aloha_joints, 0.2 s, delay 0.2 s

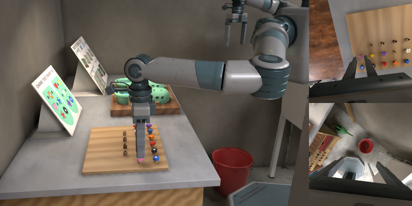R joints 99 33 -78 115 -76 102 -96, 507 -124 248, 0 0 -100, 0 -100 0, 128. L joints 103 129 -98 91 -98 92 -158, 84 826 55, 0 0 -100, 86 -51 0, 30. Torso joints 651. Base. Camera -581 1276 501, 75 -57 -34, -60 -80 0
[1.802, 2.249, -1.713, 1.589, -1.716, 1.606, -2.761, 0.23, 1.728, 0.584, -1.367, 2.011, -1.324, 1.774, -1.675, 1.00, 0.651, 0.000, 0.000, 0.000]

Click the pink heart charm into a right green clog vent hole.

[1.811, 2.241, -1.766, 1.569, -1.718, 1.569, -2.759, 0.23, 1.728, 0.584, -1.366, 2.011, -1.324, 1.774, -1.675, 1.00, 0.651, 0.000, 0.000, 0.000]
